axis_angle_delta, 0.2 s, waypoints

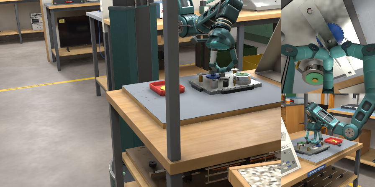R 444 -207 58, 0 0 -100, 4 100 0, 1, tips 0 -7 136, 11 6 136, -6 4 136. Base. Camera 1034 -1368 411, -61 73 -31, 78 63 -5

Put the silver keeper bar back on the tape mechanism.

position: 0.0 0.0 -0.1; gripper: 0.0; thumb: 0.0 1.0 -0.9; index: -1.6 -0.9 -1.4; middle: 1.5 -0.9 -1.4
base: 0.0 0.0 0.0
